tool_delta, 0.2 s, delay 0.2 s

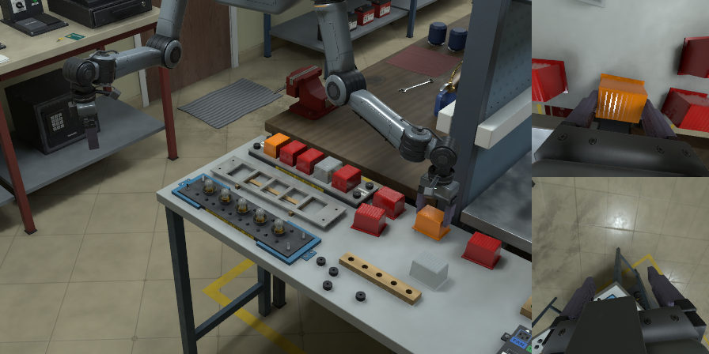R -521 946 1611, 0 100 0, -33 0 95, 94. L 457 1095 1412, 0 100 1, -73 -1 68, 74. Base. Camera 1154, -1 56 83, 100 1 0

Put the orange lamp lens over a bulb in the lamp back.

R500500500 L549530450500500513498 B500500500
